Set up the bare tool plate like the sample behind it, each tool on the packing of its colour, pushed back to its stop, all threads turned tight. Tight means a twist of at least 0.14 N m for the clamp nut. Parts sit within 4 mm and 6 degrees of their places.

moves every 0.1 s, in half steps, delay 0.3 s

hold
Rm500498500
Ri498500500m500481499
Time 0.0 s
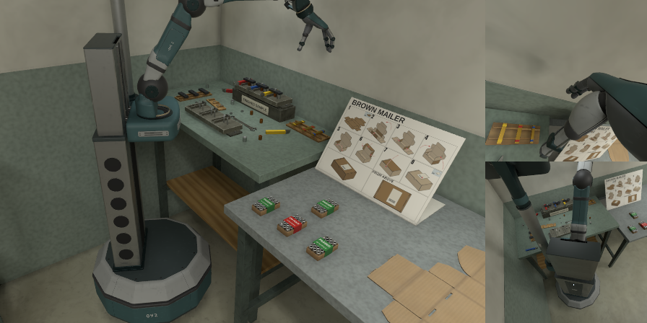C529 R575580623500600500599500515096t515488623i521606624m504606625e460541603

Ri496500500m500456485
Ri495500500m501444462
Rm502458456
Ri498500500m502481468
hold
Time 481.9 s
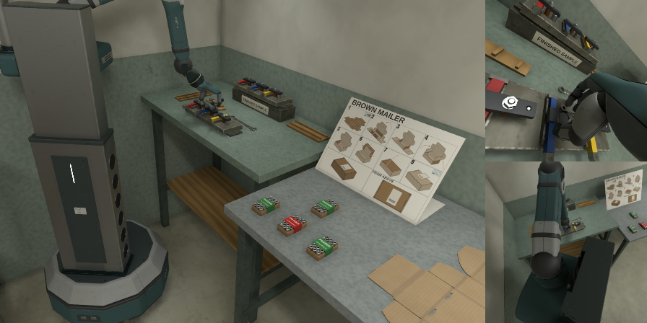C529 R473654642502600503597497523008t518531606i518563608m506543574e425516625

R517500481i500496498
R534500502
R527500520i500499500
R508500527504500500500
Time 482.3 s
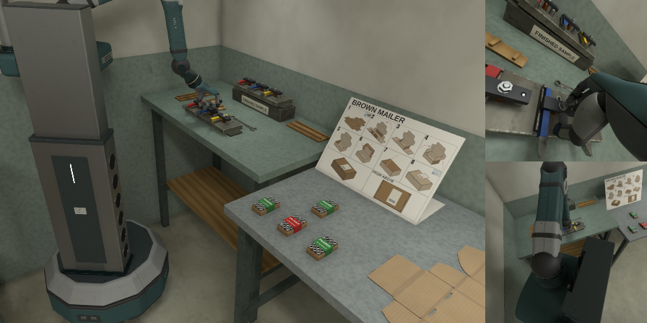C529 R472654636503600500597497523009t518531606i518565609m506543574e426516622

R498498530504500500500
R498498530504500500500t504502499
R485500517
R468502498
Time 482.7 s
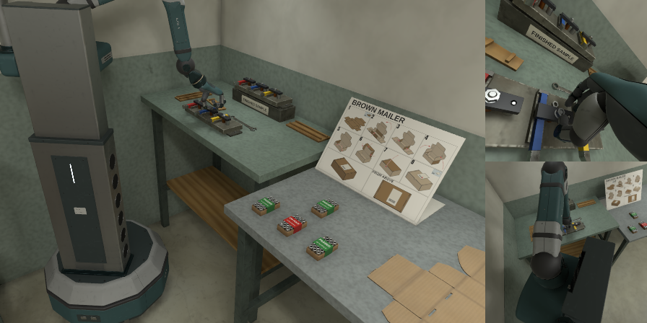C529 R477654639502600501597497523009t515529607i518563608m506543574e426517623

R473500480
R494498474496500498500t499500500
R510500471494500500500i500499499
R512502469
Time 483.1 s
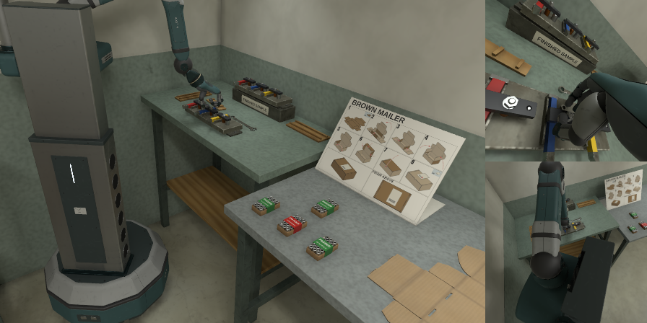C529 R473654642502600503597497523008t518531606i518563608m506543574e425516625

R507500478498500500500
Ri500499500
hold
R502500500500500500500
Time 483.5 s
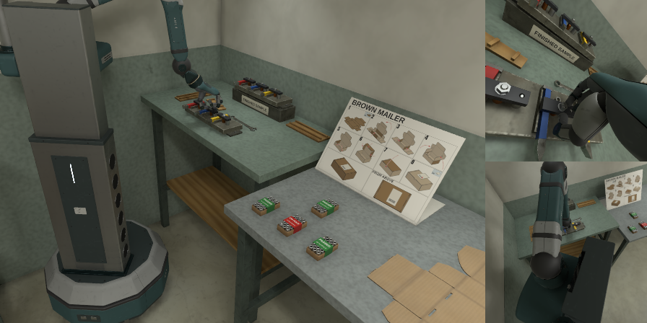C529 R473654636503600500597497523008t517531606i518564608m506543574e426516622

hold
R514500503
R526500508
R517500517502500500500
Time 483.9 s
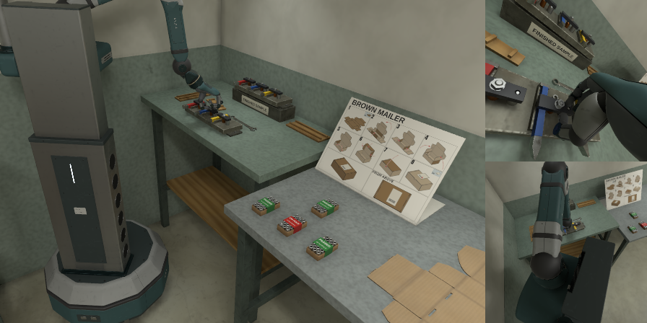C529 R474654636503600500597497523008t517531606i518563608m506543574e426516621

R502500526504500500500
R496498532506500500500
R494500532t506500500
R479502521504500500500t511501499
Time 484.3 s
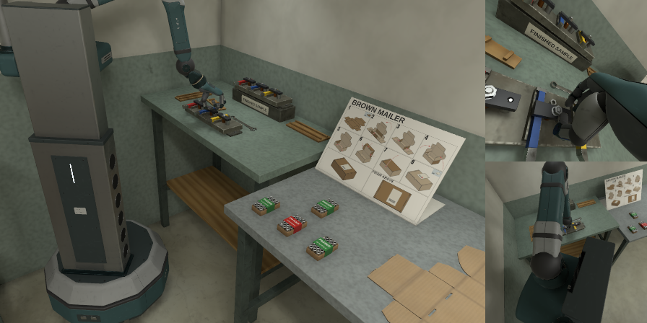C529 R477654637503600500597497523008t516530606i518563608m506543574e427517622

R470500502t508502498
R477500479498500502500t502501499
R494498470496500500500t499500500
R502500468494500500500
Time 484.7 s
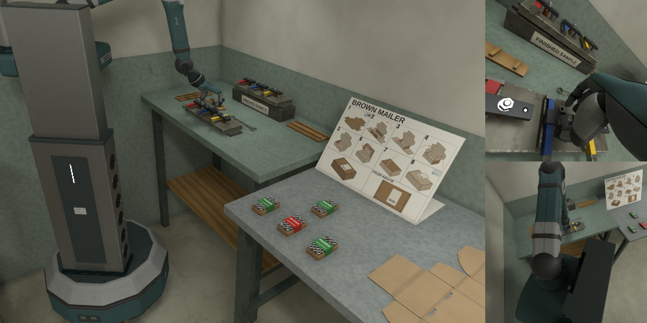C529 R474654643503600503597497523009t517530607i518563608m506543574e426517625

R502502466496502500500
R515500481
R530500502i500497499
R525500520i500499500
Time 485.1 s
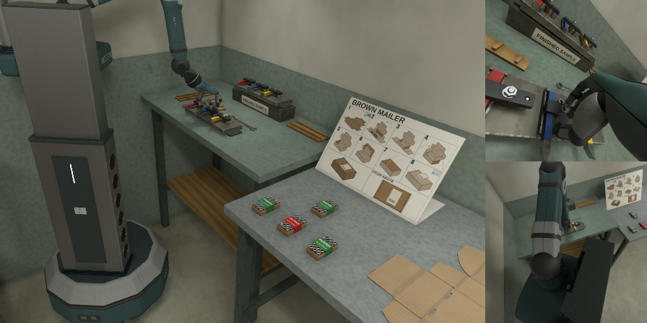C529 R472654638503600501597497523009t518531606i517567609m506543574e426516623

R508500527504500500500
R498500528504500500500
R498500528504500500500
R489500517t503502499
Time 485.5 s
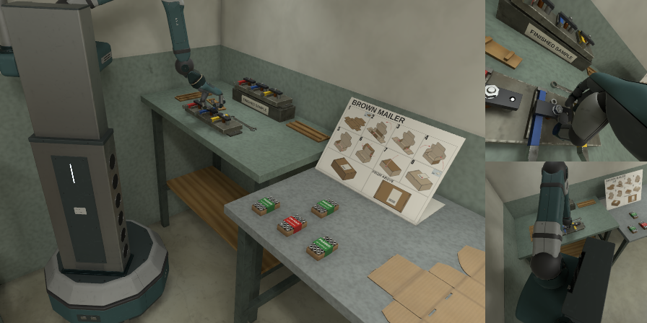C529 R476654637503600500597497523008t517530606i518563608m506543574e426517622

R476500500
R477500483498500500500
R492498475496500500500t499500500
R502500472496500500500
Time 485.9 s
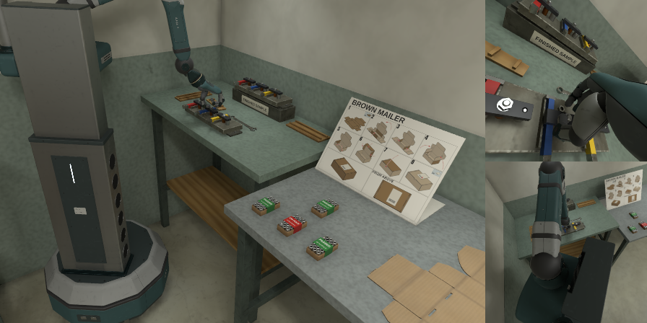C529 R475654642502600503597497523008t518530607i518563608m506543574e426517625

R504502472496500500500
R513500483i500498499
R526500502i500498499
R523500515502500500500i500500499
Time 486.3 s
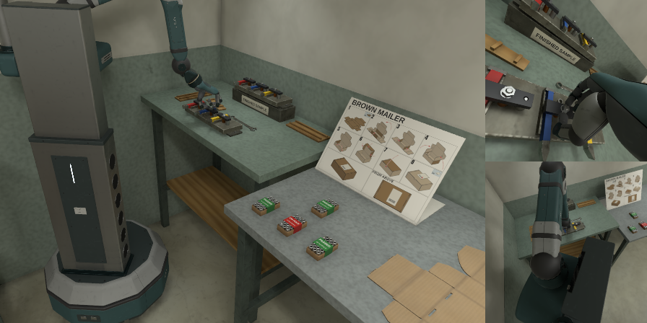C529 R473654638503600501597497523008t518531606i518565609m506543574e426516623

R508500525504500500500
R498500528504500500500
R498500530504500500500t505501499
R489500517i500500501
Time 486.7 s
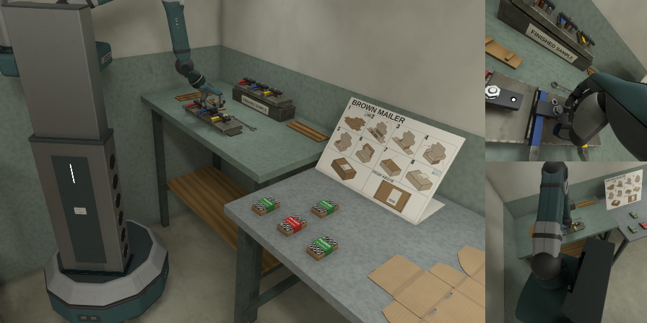C529 R476654637502600500597497523008t516530607i518563608m506543574e426517622

R478500499t503502498
R479500483t500501500
R492500475496500500500t499500500
R500500472494500500500
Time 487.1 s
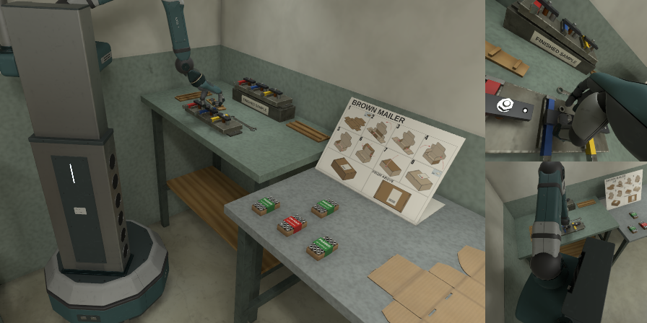C529 R475654642502600503597497523008t518530606i518564607m506543574e426517625

R502502470i500498499
R515500483
R528500502i500498498
R521500515i500499499
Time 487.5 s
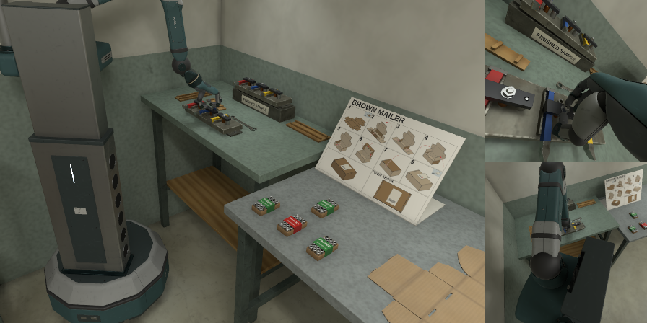C529 R473654638503600501597497523009t518531606i518566609m506543574e426516623

R507500522504500500500
R500498528i500500501
R498500530504500500500
R489500517t505502499
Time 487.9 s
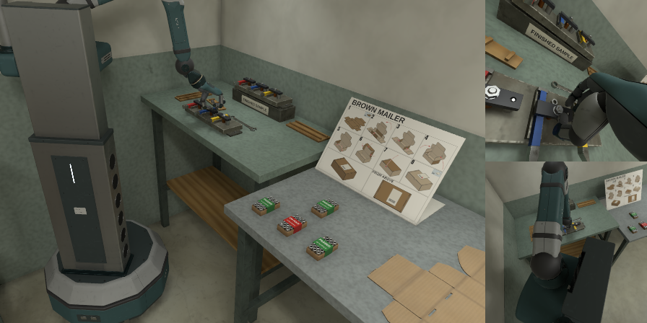C529 R476654637502600500597498523008t517530606i518563607m506543574e426517622

R478500501
R479498483t501501500
R492498475496500498500t499500500
R506500472
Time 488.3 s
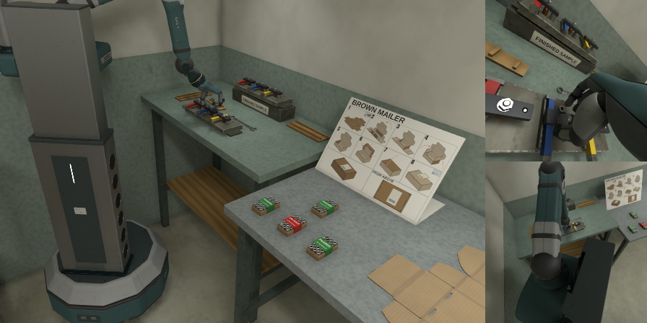C529 R475654642502600503597497523008t517530607i518563608m506543574e426517625

R510502471494500500500i500498499
Ri500498499
R502500494
hold
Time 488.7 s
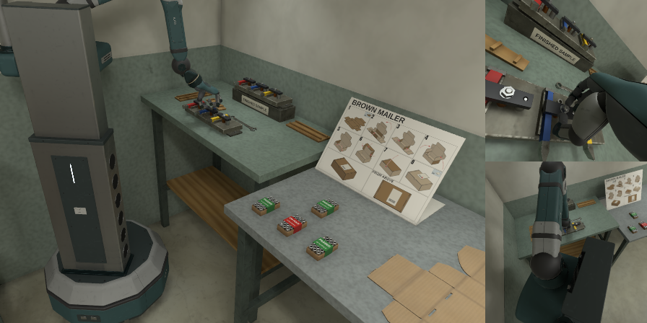C529 R473654638503600501597497523008t518531606i518565608m506543574e426516623

hold
R500488498
R502474502
R513462513498498504500
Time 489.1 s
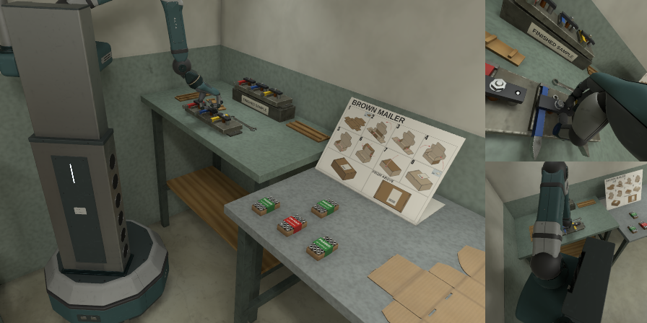C529 R474654636503600500597497523008t518530606i518563608m506543574e426516621

R525456522497496510500
R532460526495494510500
R530468526495494510500
R523478521498496508500
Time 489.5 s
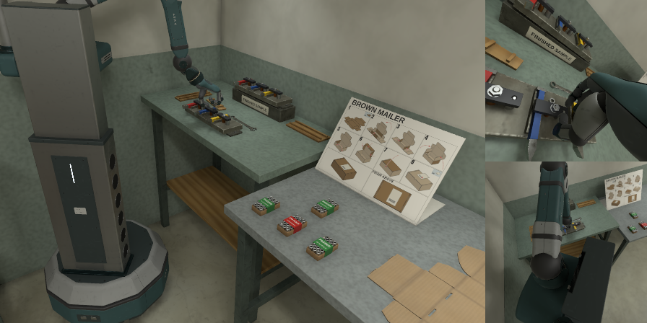C529 R475649637502600499597498524008t518530606i518563608m506543574e424512621

R517486515498498506500
R507494508
hold
hold
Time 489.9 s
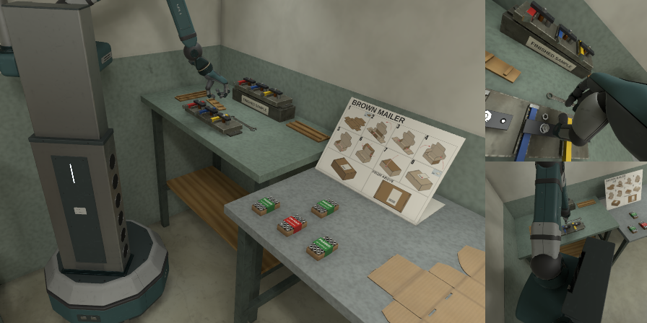C529 R481642641495600497596506527008t518530606i518563608m506543574e421508622

R500500500
Ri500501500
Rt512506502i499506504m500500502
Rt535522500i497531511m498512532
Rt545540489i504564501m496555551
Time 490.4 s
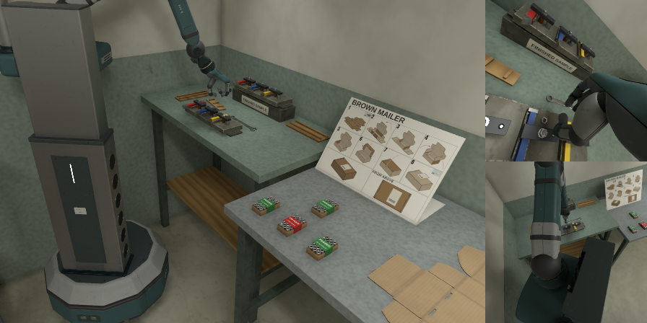C529 R482641642494600496596507528008t518530606i518563608m506543574e421508623

Rt536553475i505567487m498600530
Rt509554467i510547480m500598496
Rt492539473i508520486m502560476
Rt491519484i505504497m501512492
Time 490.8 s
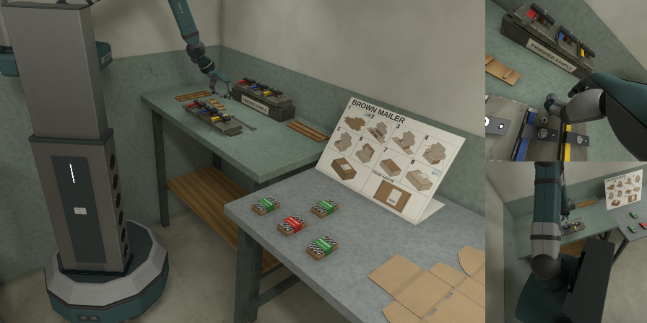C529 R482642642494600496596507528019t558556605i517610618m503571620e421508623

Rt492504499i498488510m500495504
Rt496486509i491460526m499457520
Rt489471514i490430526m500413502
Rt478458509i495421513m502407466
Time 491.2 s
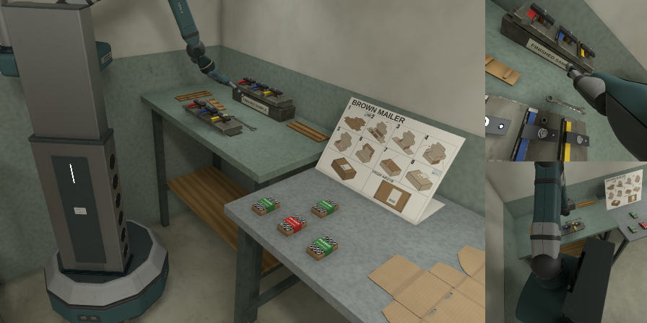C529 R482642642494600496596507528027t560602573i526641601m504648608e421508623

Rt469456497i499447502m503439449
hold
Rt485481497i500494499
Rt494493498i500498500
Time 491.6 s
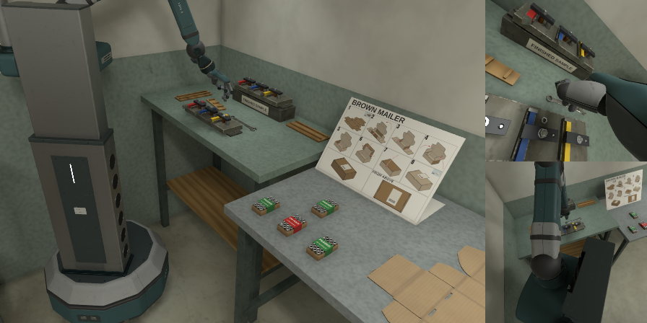C529 R482642642494600496596507528000t542570587i516564628m505552600e421508623

Rt497497499i501497499m500500499
R498510500i501496499
R498522500
R498532498
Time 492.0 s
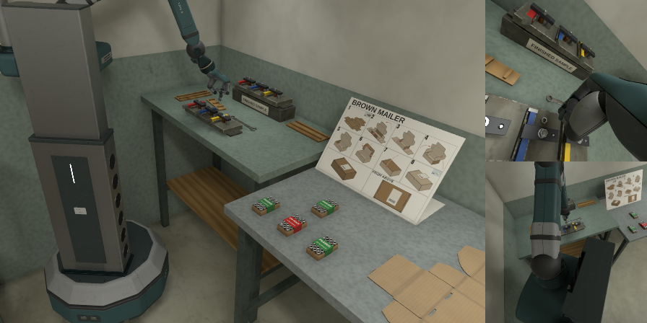C529 R482642642494600496596507528000t523545582i517552626m506544575e421508623

R498538498
R498542498
R498540500
R500534500
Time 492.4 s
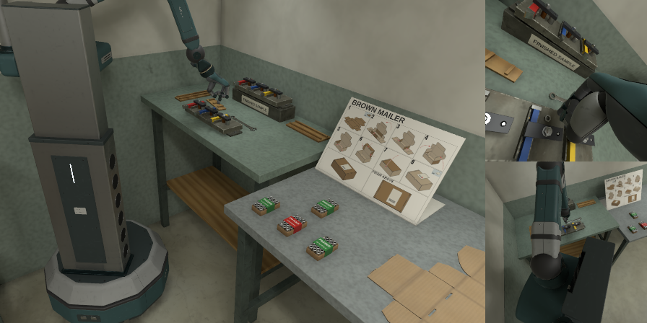C529 R481647642494600496596507528000t521544581i517548625m506544575e423511623

R500526500
R500518500
R500512500
R498508500
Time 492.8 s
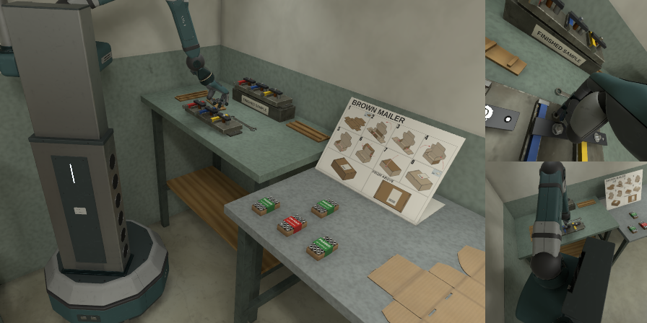C529 R481655642493600496596507528000t521544581i517548625m506544575e426517624

hold
hold
R502504504i499501500
R507502510500498502500
R513502517i499503501
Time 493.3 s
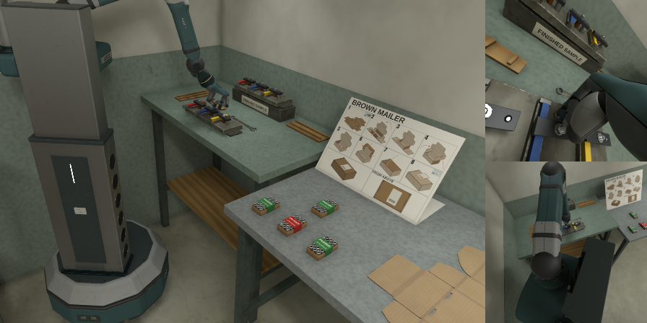C529 R481656642494600497596506528000t521544581i518547624m506544575e427520624

R515502519502500500500i500501500
R515502519
R517500519502500500500i499501501
R515496517i499503501
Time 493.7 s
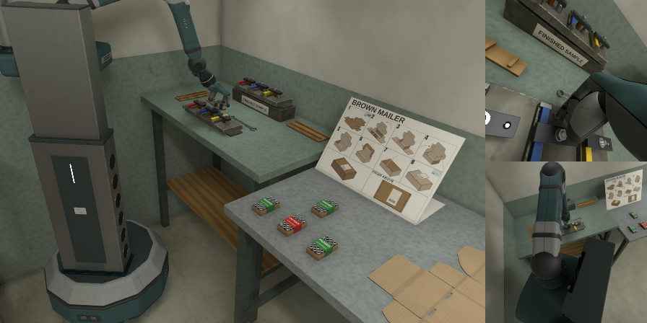C529 R483656644494600496596507528000t521544581i518546624m506544575e427520625

R513492515i499502501
R511484511i500499500
R509480509
R508480506500500500500i500501500
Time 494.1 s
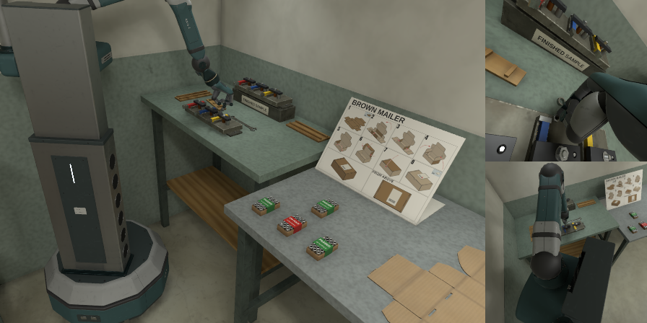C529 R486656648493600498596507528000t521544581i517547624m506544575e427522627

R506482506i500501500
R504488504
hold
hold
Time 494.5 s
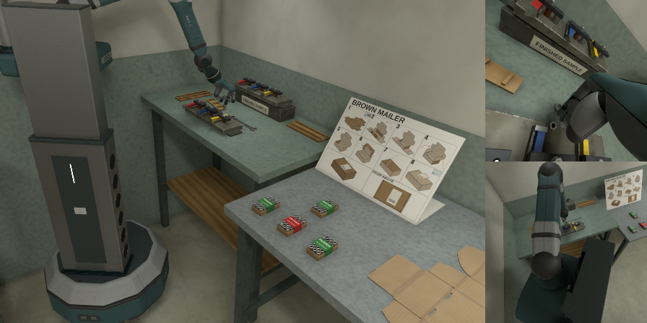C529 R488653650493600498596507529000t521544581i517547624m506544575e427520627

Ri500502501
R498500498
R492500494498500502500
R485500489498500506500
R475500482495498510500
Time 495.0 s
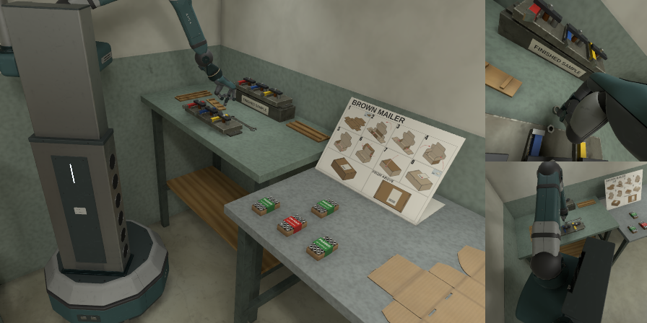C529 R489651650493600498596507529000t521544581i518546624m506544575e426519627

R469502478493498512500
R471510478495498510500
R479518485496498508500
R489522491
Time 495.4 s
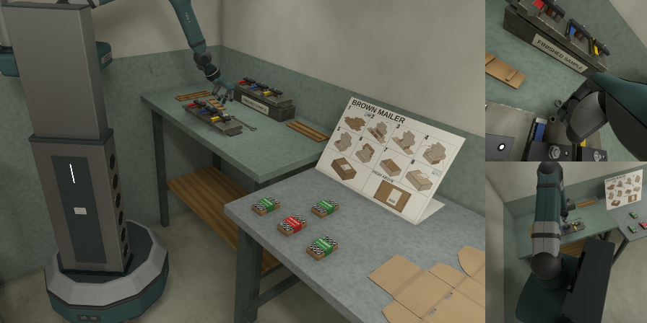C529 R485651647488599496595512529000t521544581i518548625m506544575e426517626

R496522496
R498518498
R500514500
R506506504
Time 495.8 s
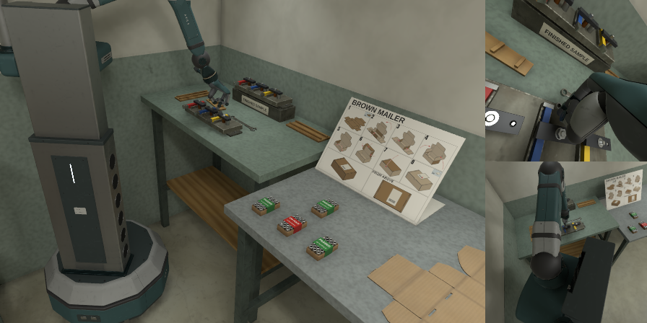C529 R481655645484598493594518530000t521544581i518548625m506544575e426518626

R512502507
R515498509
R515496509
R511490509
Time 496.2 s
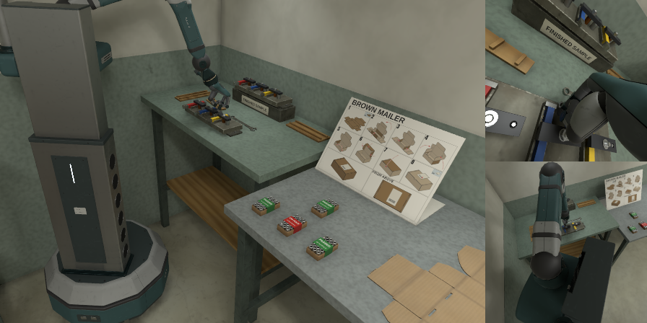C529 R481657645484598493594517530000t521544581i518548625m506544575e427521626

R508486506
R508482506500500500500
R508482506
R508484506
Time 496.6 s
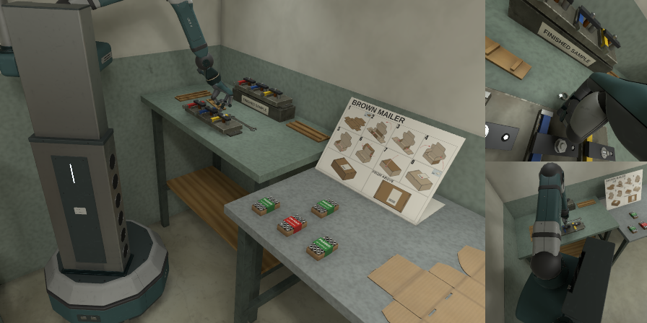C529 R484656647484598493594518530000t521544581i518548625m506544575e427521626

R506486506
hold
hold
hold
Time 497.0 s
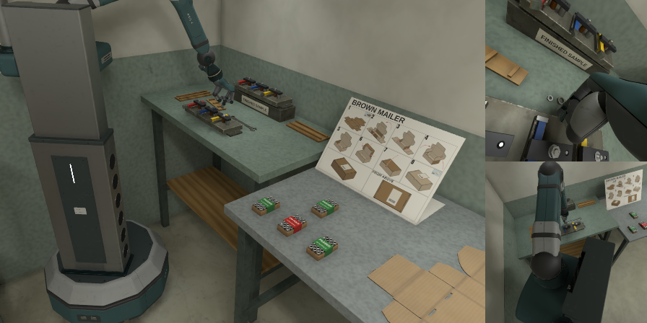C529 R486653648484598493594518530000t521544581i518548625m506544575e426519627

R508500493500502496500
R517502485502504492500
R532504476503506488500
R544508467503508484500
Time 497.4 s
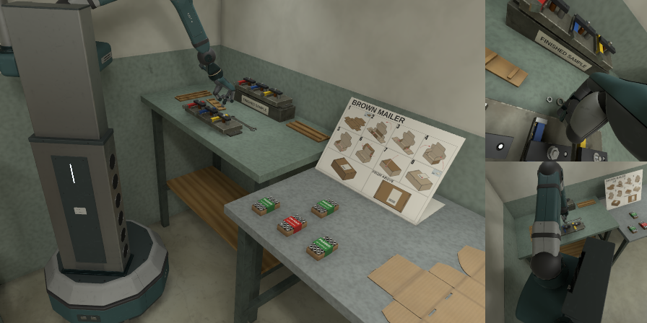C529 R486652648484598494594517530000t521544581i518548625m506544575e426519627

R551512457503508486500
R551518455501510490500
R547526455500510498500
R539532460500508502500
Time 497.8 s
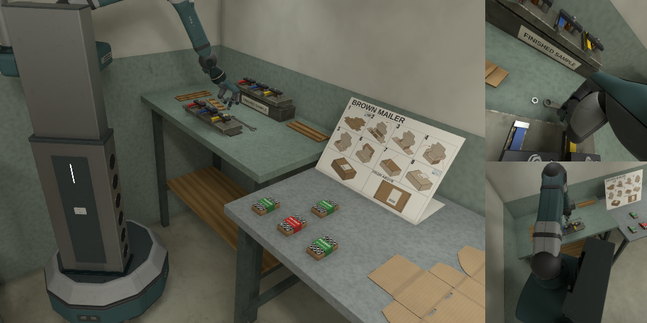C529 R494653643493600496596508526000t521544581i518548625m506544575e428521624

R526536476500506502500
R511538489
R504530496
R502520500
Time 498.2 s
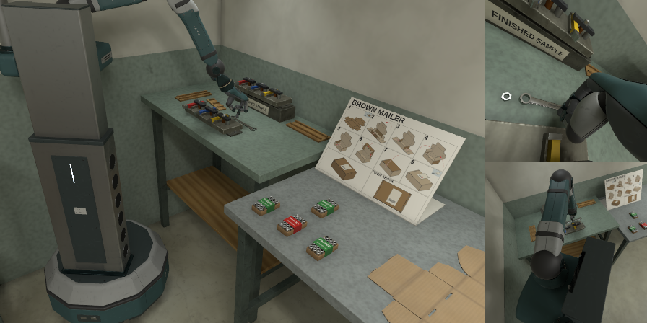C529 R503659634494600497598507520000t521544581i518548625m506544575e432529619

R504510502
R508502506500498500500
R513500511
R517500515500498500500
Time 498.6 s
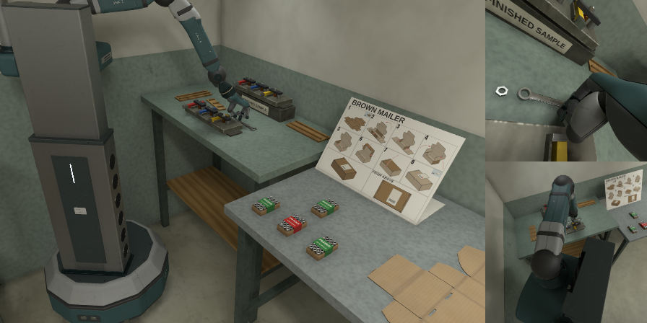C529 R504665634493600497598507519000t521544581i518548625m506544575e434535618

R519500515500498500500
R517500515500498500500
R515500513i499501500
R511498509
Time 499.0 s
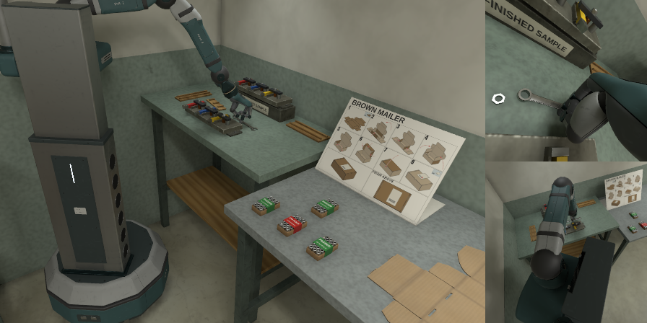C529 R507665636493600497598507520000t521544581i518547624m506544575e434537619

hold
R500500502
Ri500502501
hold
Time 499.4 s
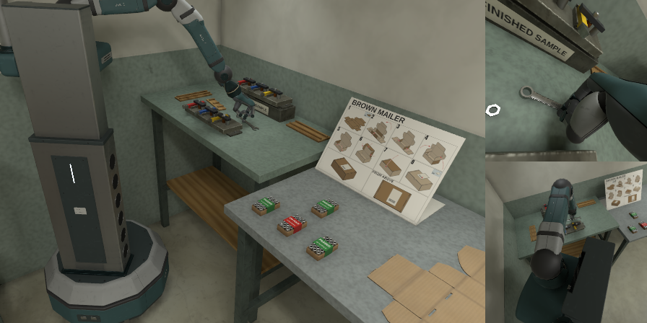C529 R510665638493600497598507521000t521544581i517546624m506544575e435539620

R500498500
R498490500
R492480501500498500500
R477470509500496500500
R463468518500494500500
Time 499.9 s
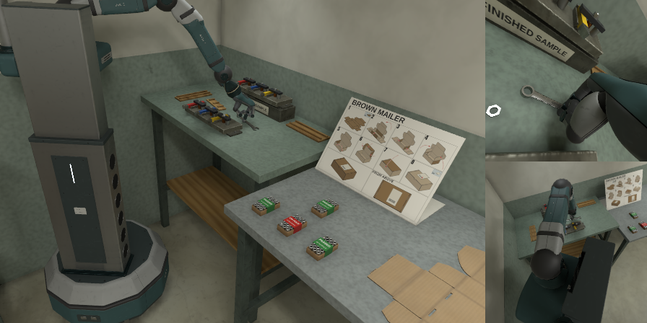C529 R510665638493600497598507521000t521544581i518548625m506544575e435539620

R448480531500492500500
R437494540500490500500
R437502542500490500500
R445508539500490500500
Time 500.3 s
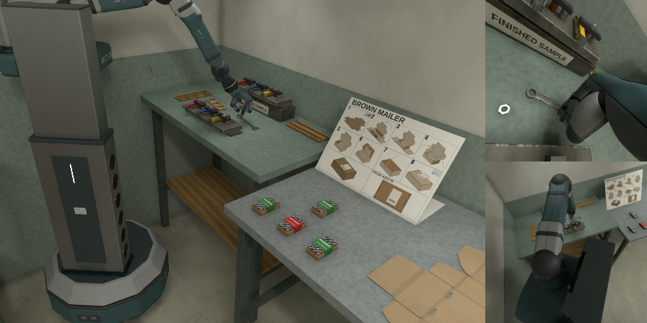C529 R506659640494600496597507523000t521544581i517548625m506544575e433532621

R464518528
R481530519500496502500
R491528511
R498520508500498500500
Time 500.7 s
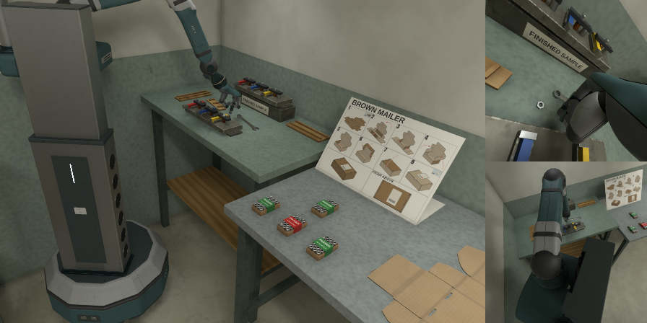C529 R493659648495600496595506530000t521544581i517548625m506544575e430527627

R501510508
R503502512500498500500
R505500516500498500500
R507500520500496500500
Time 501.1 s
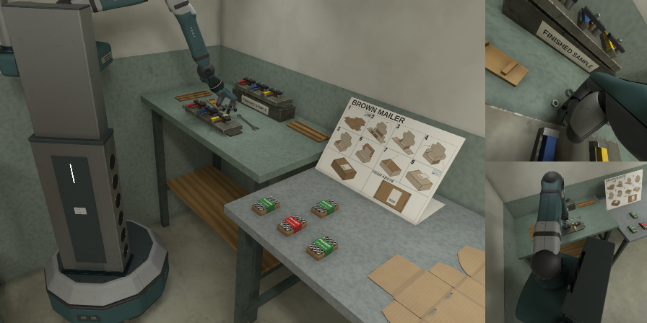C529 R491665651494600496594507532000t521544581i517548625m506544575e430531629

R507500522500496500500
R506500524500496500500
R507500520
R505498512
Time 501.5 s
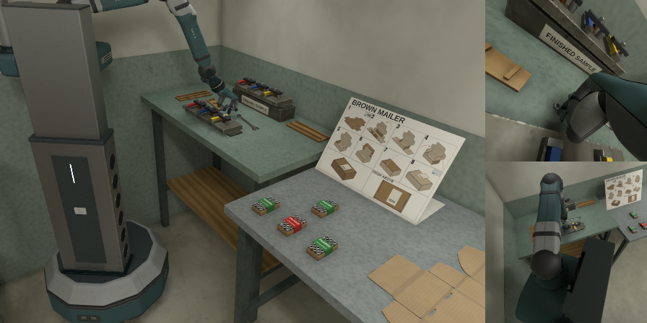C529 R492665654494600496594507534000t521544581i517548625m506544575e430532630

R502488504
R498476498
R500460500500500498500
R502450506500498496500
